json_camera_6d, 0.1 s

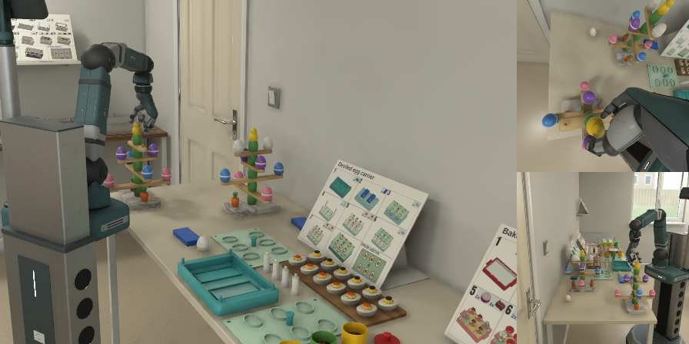R -458 -176 2204, -60 71 38, 75 66 -5, 30, tips 15 16 125, 15 77 125, 6 44 71. Base. Camera 745, 3 -96 -27
{"arm": {"position": [-0.458, -0.176, 2.204], "rotation": [0.284, -0.251, 0.925, 0.749, 0.660, -0.051], "gripper": 0.030, "thumb": [0.015, 0.016, 0.125], "index": [0.015, 0.077, 0.125], "middle": [0.006, 0.044, 0.071]}, "base": [0.000, 0.000, 0.000]}

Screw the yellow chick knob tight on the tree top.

{"arm": {"position": [-0.458, -0.177, 2.207], "rotation": [-0.199, -0.269, 0.942, 0.767, 0.556, 0.321], "gripper": 0.029, "thumb": [0.015, 0.016, 0.125], "index": [0.014, 0.077, 0.125], "middle": [0.006, 0.044, 0.073]}, "base": [0.000, 0.000, 0.000]}
